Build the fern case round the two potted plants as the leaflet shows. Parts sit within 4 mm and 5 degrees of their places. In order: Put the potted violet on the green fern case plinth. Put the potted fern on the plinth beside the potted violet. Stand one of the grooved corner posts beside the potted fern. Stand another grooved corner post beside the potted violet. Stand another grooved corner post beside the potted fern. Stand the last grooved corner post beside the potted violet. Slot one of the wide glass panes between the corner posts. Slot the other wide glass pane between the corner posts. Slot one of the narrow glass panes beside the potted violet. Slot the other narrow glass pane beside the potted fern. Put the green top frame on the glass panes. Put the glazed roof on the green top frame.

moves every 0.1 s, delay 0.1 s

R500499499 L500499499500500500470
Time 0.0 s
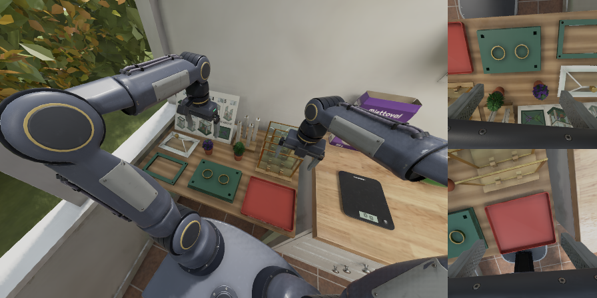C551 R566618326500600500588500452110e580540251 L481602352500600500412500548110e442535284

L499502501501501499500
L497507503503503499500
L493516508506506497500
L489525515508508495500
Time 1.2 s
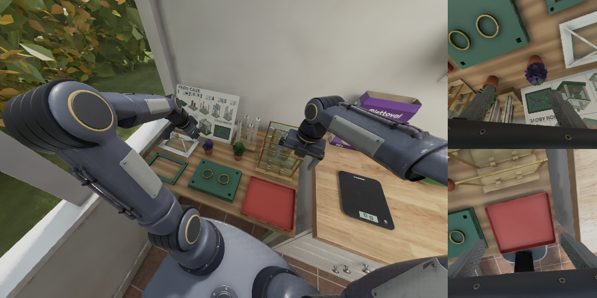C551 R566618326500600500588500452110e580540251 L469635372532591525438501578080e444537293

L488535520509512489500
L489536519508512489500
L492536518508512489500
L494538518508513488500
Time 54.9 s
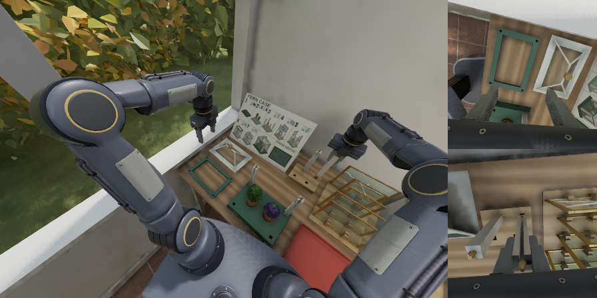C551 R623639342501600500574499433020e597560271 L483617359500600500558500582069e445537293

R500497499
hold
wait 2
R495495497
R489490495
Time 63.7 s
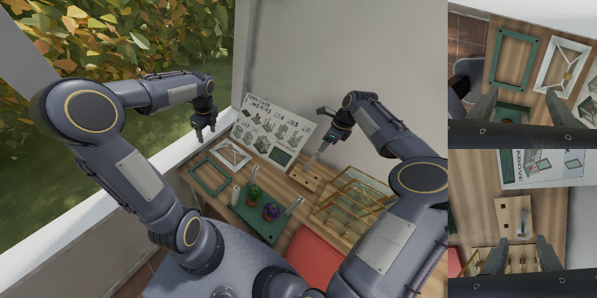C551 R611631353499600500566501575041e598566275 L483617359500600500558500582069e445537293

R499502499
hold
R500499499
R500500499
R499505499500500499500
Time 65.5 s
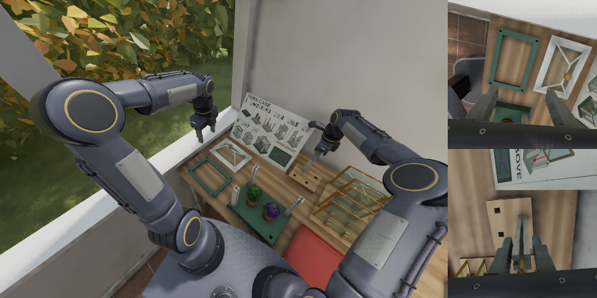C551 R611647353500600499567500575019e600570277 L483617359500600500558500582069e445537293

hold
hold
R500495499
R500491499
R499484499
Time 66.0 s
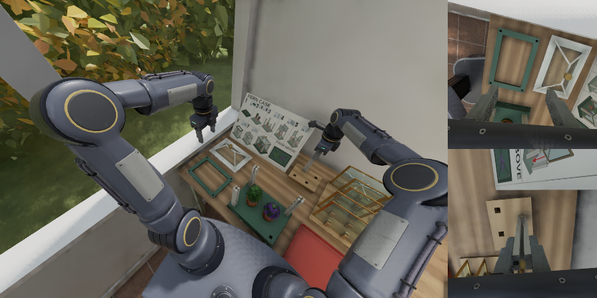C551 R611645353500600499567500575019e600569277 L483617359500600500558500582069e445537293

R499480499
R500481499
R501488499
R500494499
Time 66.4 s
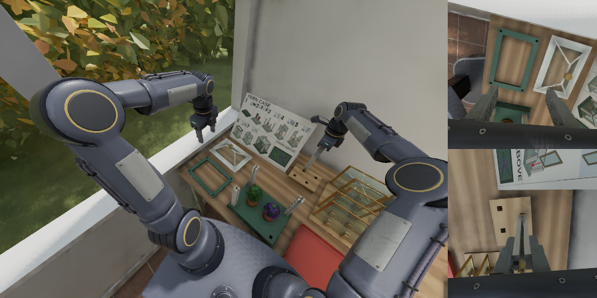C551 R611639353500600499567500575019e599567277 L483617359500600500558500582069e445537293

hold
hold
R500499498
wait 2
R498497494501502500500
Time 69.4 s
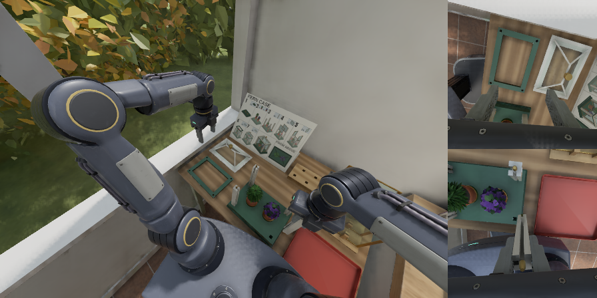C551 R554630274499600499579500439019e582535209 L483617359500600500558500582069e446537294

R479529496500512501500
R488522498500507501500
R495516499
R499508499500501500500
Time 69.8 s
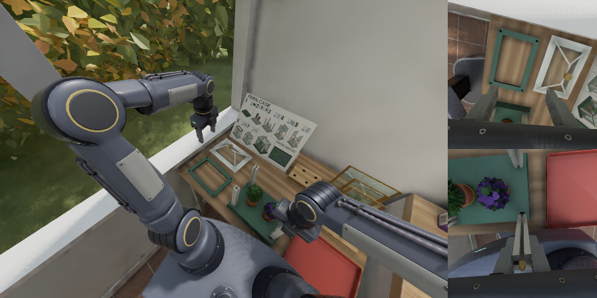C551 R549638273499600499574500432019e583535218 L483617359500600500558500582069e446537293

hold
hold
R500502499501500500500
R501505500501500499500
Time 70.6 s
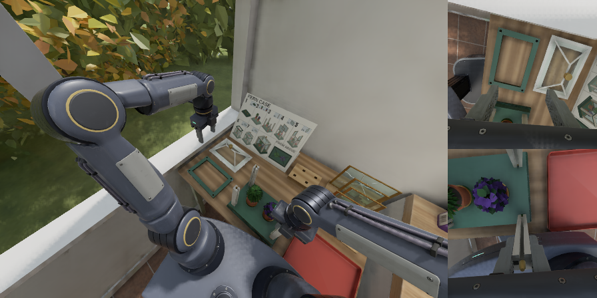C551 R550642273500600499573500432019e583535222 L483617359500600500558500582069e446537294

R500511499
R500509499
R500505499
R500502499
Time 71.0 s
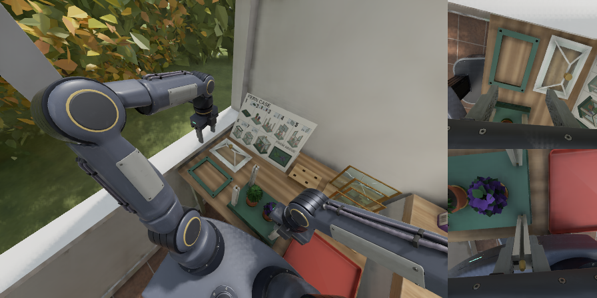C551 R550646273500600499573500432019e583535226 L483617359500600500558500582069e446537294

hold
hold
R500501499501500500519
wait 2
R500501499500500500500
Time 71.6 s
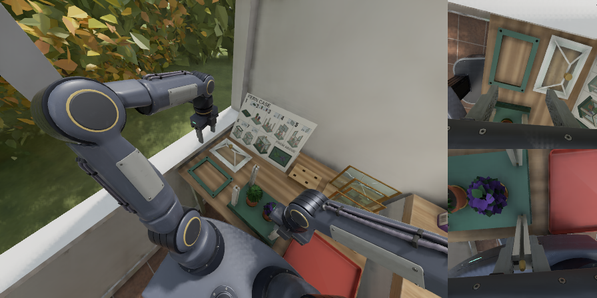C551 R550646273500600500573500432020e583535226 L483617359500600500558500582069e446537294

hold
hold
R500495499
R500489499
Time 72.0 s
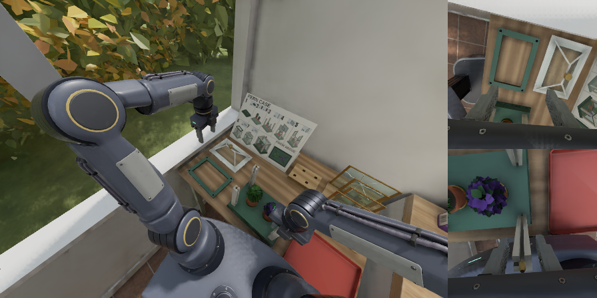C551 R550646273500600500573500432038e583535226 L483617359500600500558500582069e446537293

R500478500
R500466500
R504461499500496500500
R511463499500489500500
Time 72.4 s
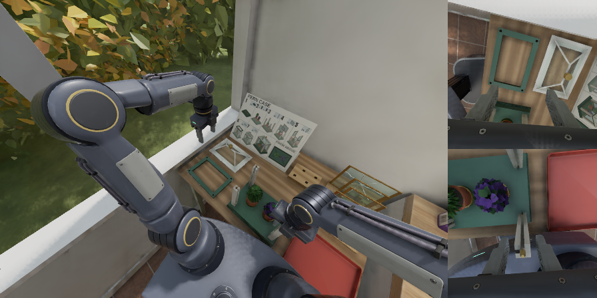C551 R550634274500600500574500433038e582535215 L483617359500600500558500582069e446537294

R520469501500483500494
R527475502500480500500
R531481502500480500500
R533486503500481500500
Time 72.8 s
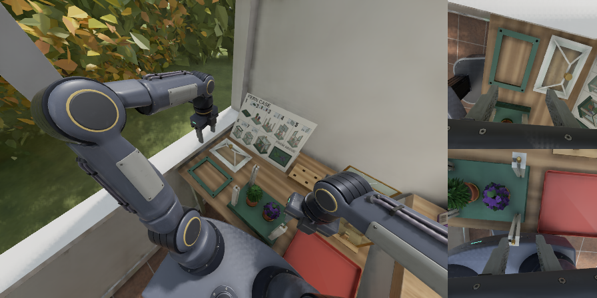C551 R558624275499600500587501452032e581536204 L483617359500600500558500582069e446537294

R535489503500480500500
R536492503500480499500
R536494503500480499500
R536496504500480499500
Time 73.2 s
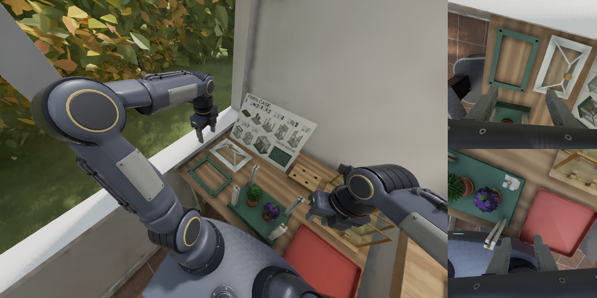C551 R575619276499600500598501481032e580536202 L483617359500600500558500582069e446537294

R536497503500480500500
R537499503500480500500
R536501503501480500500
R537503504501480499500
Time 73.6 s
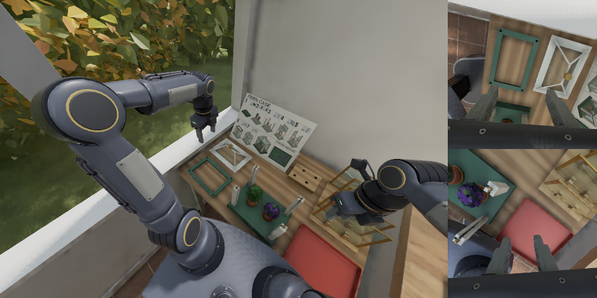C551 R590619278498600500600502510032e580536205 L483617359500600500558500582069e446537294

R535504503500480499500
R535506503500480500500
R534508503500480500500
R535511503500480500500
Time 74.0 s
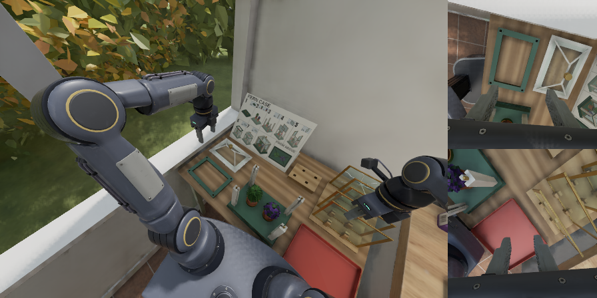C551 R603621280498600500594502534032e583535211 L483617359500600500558500582069e446537293

R533514503500480499500
R531518502501481499500
R527522502501480500500
R522526501500480500500
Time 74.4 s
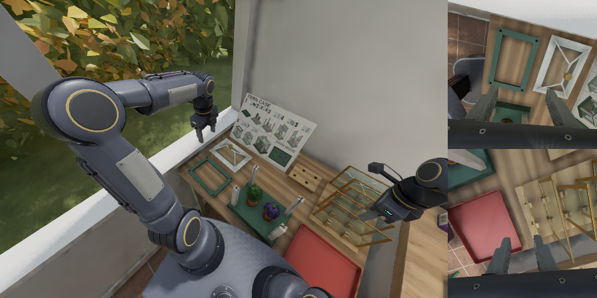C551 R618629281498600499579502562032e587536218 L483617359500600500558500582069e446537293

R514526501500484500500
R506522500500492499500
R501514499501497499500
hold
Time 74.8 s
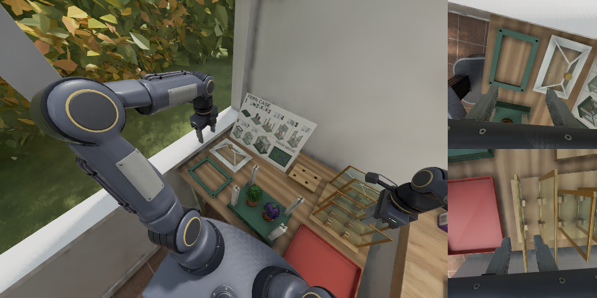C551 R621639282499600499568502573032e591538224 L483617359500600500558500582069e445537293

R500500499
R500500499500500500500
hold
R499502500
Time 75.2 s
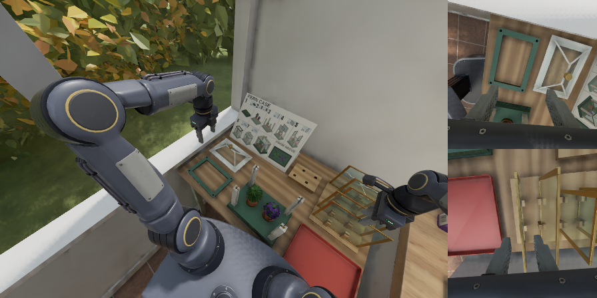C551 R622639282499600499568502573032e591538224 L483617359500600500558500582069e445537293

R499508500
R499518500
R499527499
R499528499
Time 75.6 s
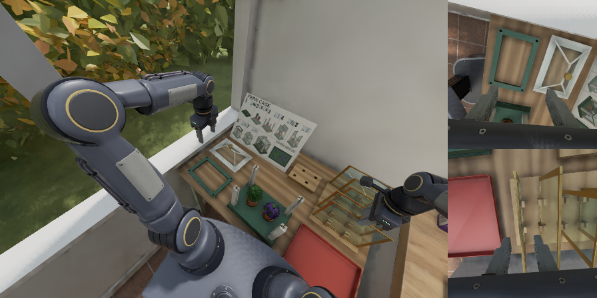C551 R621644282498600499568502573032e593539227 L483617359500600500558500582069e446537293

R499522499
R499513498
hold
hold
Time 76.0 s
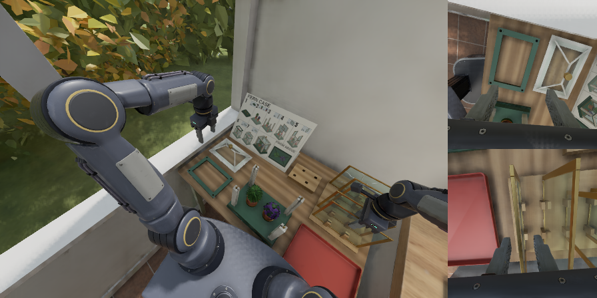C551 R621652282498600499568502573032e596541230 L483617359500600500558500582069e445537293

hold
R499500500499500500468
hold
R500500499500500500500
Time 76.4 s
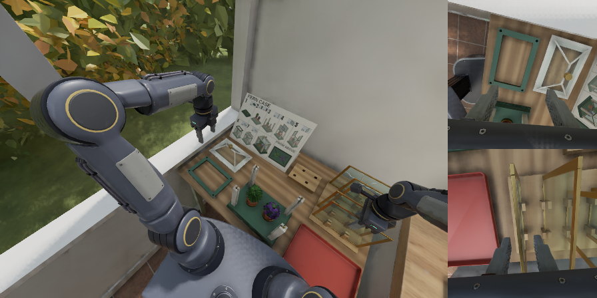C551 R621652282498600498568502573032e596541231 L483617359500600500558500582069e445537293

R500499499
hold
hold
hold
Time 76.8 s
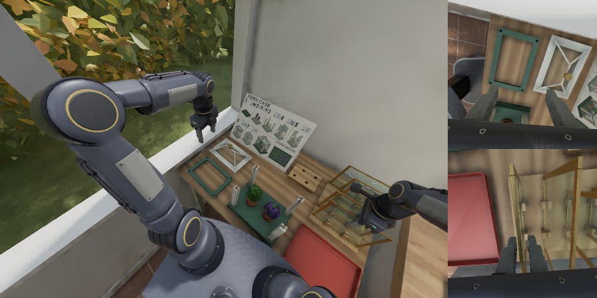C551 R621652282498600498568502573003e596541231 L483617359500600500558500582069e445537293

hold
R500497499
R500492499
R500484500
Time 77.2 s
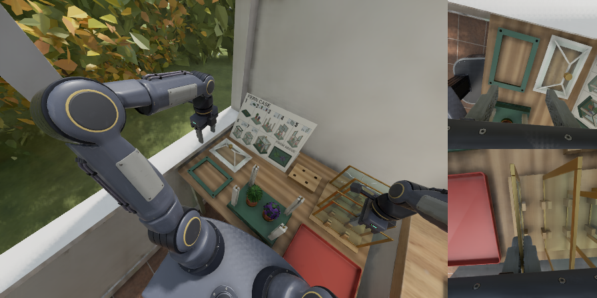C551 R621651282498600498568502573004e595541230 L483617359500600500558500582069e445537293

R499476500
R499474500
R500480499
R500488499
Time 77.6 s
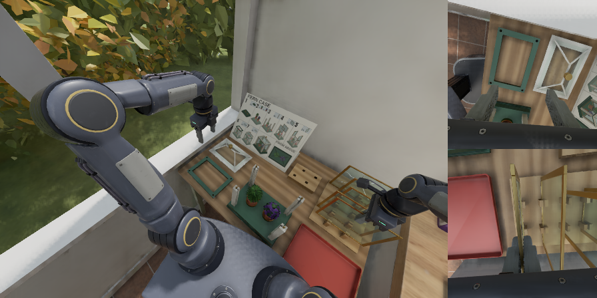C551 R621642282499600499568502573004e592539226 L483617359500600500558500582069e445537293

hold
hold
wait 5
R495497496
R489493491
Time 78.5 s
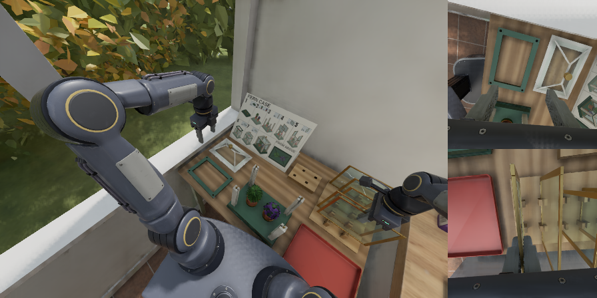C551 R621641282498600498568502573004e592538225 L483617359500600500558500582069e445537293

R480487485
R472481481
R464474482
R459468484
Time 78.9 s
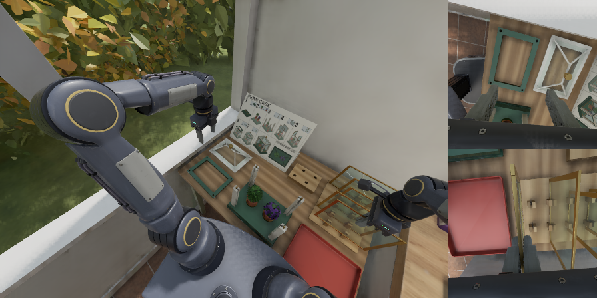C551 R612636276499600499568502573004e584536213 L483617359500600500558500582069e445537293

R458466489500500500500
R458465493
R457464497
R456464499
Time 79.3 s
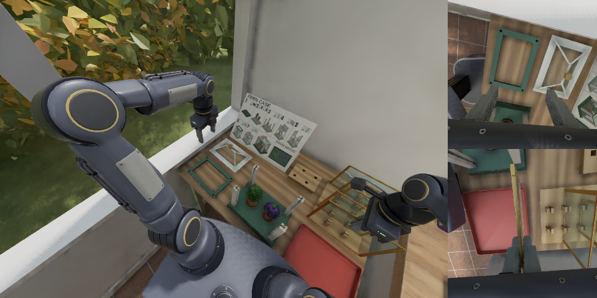C551 R595622272499600499568501573004e578536200 L483617359500600500558500582069e446537294

R456465503
R455466505
R455468508
R453468510501500500500
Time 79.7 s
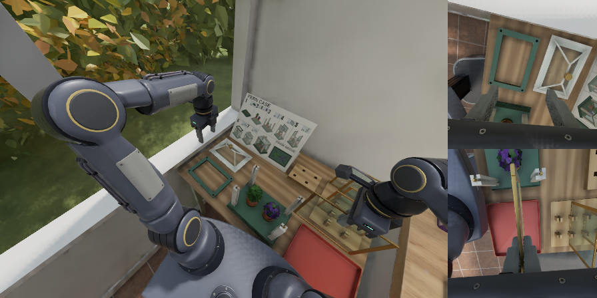C551 R575607274499600499569501573004e578537197 L483617359500600500558500582069e446537294

R453472512
R452474514
R452480516
R450484518
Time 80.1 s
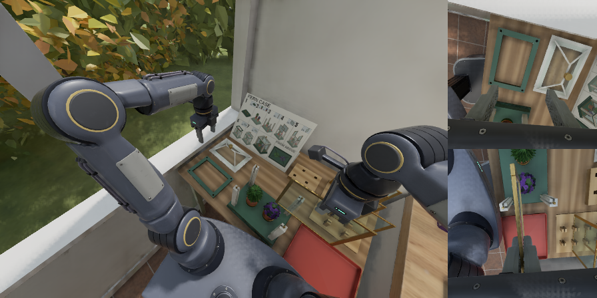C551 R558597279500600499569501573004e581536206 L483617359500600500558500582069e446537294

R449492520
R451499520
R458506519
R468510515
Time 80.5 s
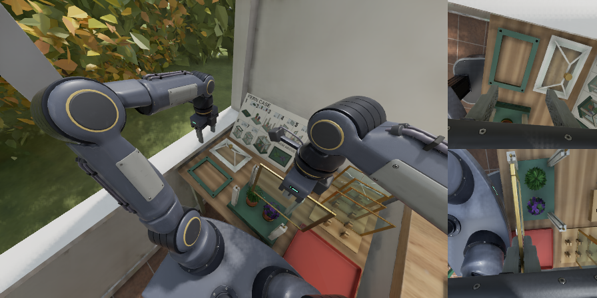C551 R536595288500600499569501573004e581534224 L483617359500600500558500582069e446537293

R480512509
R492511503
R499507499
hold
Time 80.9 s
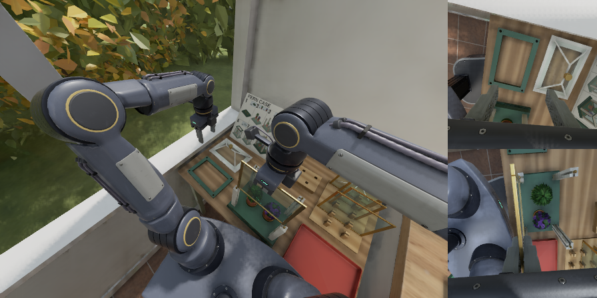C551 R531600291499600499568501573004e580534230 L483617359500600500558500582069e446537293

hold
R500499499
hold
R501502499
R503505498
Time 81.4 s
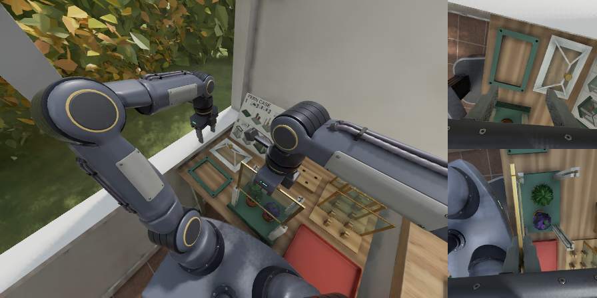C551 R531601291499600500568501573004e580534230 L483617359500600500558500582069e446537293

R503508498
R501508498
R500508499
R500507499
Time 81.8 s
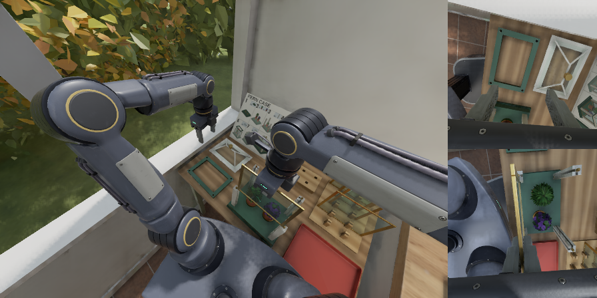C551 R532604290499600499568501573004e581534230 L483617359500600500558500582069e446537293

R500504499
hold
hold
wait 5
R501503498
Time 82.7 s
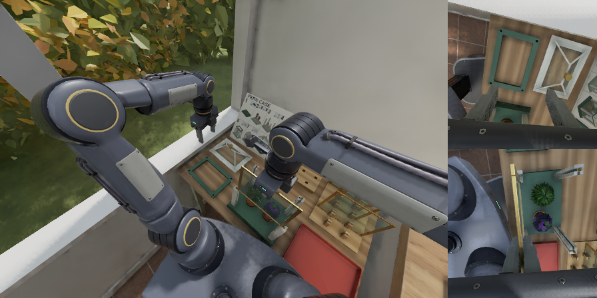C551 R532606291499600499568501573004e581534230 L483617359500600500558500582069e446537293

R500510498
R500520498
R500530499
R500536499
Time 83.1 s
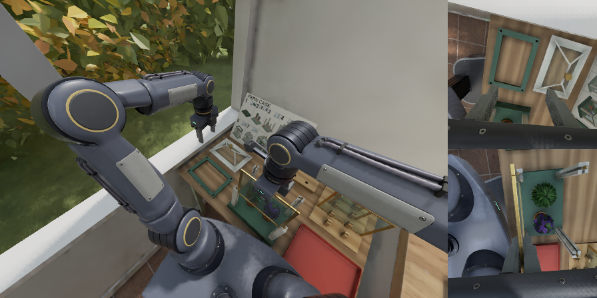C551 R532614290499600500568501573004e581535233 L483617359500600500558500582069e446537293

R500539498500500499500
R500540498
R499540498
R500538499
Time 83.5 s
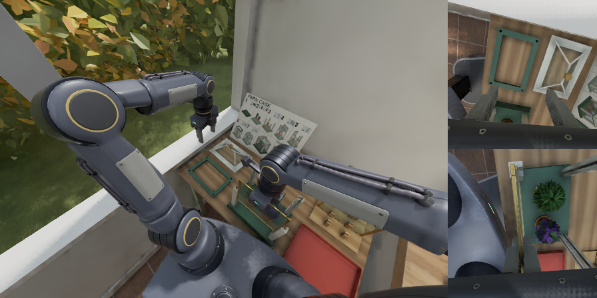C551 R532631290500600499569500573004e580536240 L483617359500600500558500582069e446537293

R500537499
R500530498
R500521498501500500500
R500513499
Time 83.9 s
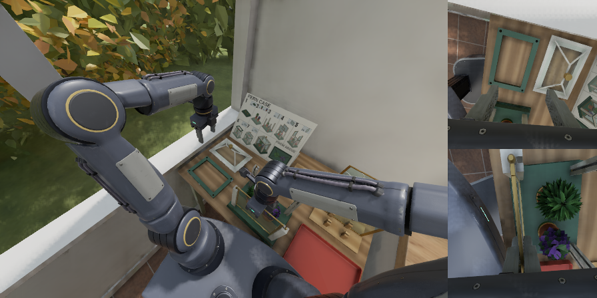C551 R532644290500600500568500573004e578538248 L483617359500600500558500582069e446537293

R500509499
R501505499
hold
hold
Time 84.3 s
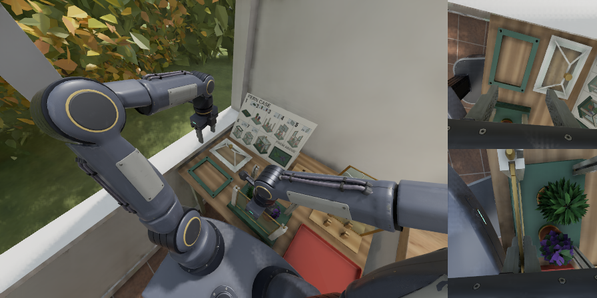C551 R532646290500600500568500573004e578538250 L483617359500600500558500582069e446537293

R500500498500500500514
hold
hold
R500500499
R500499499
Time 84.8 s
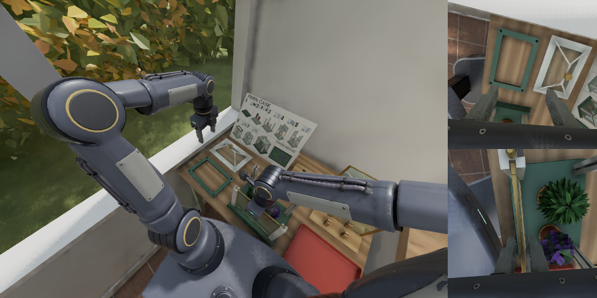C551 R532647290500600500568500573018e577538250 L483617359500600500558500582069e446537293

R500493499
R500486499
R500475499
R502467499
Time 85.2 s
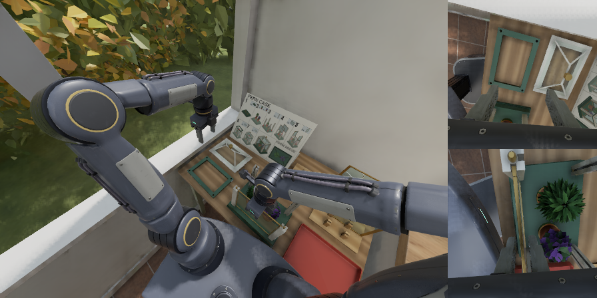C551 R531641290500600500568500573018e578537247 L483617359500600500558500582069e446537293

R509465499
R518470499500500500514
R532476499
R544481500
